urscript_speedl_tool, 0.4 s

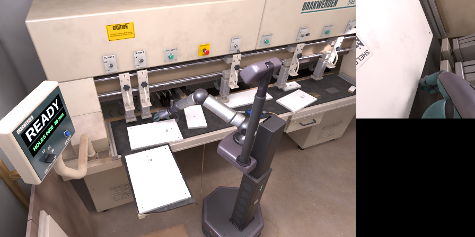R -133 1311 1550, -15 88 44, -97 -4 -26, 96, tips 14 -12 123, 20 106 124, 4 107 125, -13 107 122, -28 104 102. Base. Camera 1327, 0 64 77, 100 0 0

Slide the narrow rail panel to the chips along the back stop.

speedl(in_tool([0.038, -0.014, -0.021, 0.05, 0.00, 0.07]), a=5)
rq_move(0)
set_thumb([0.003, -0.001, 0.000])
set_index([0.000, 0.000, 0.000])
set_middle([0.000, 0.000, 0.000])
set_ring([0.000, 0.000, 0.000])
set_little([0.000, 0.000, 0.000])
set_base([0.000, 0.000, 0.000])
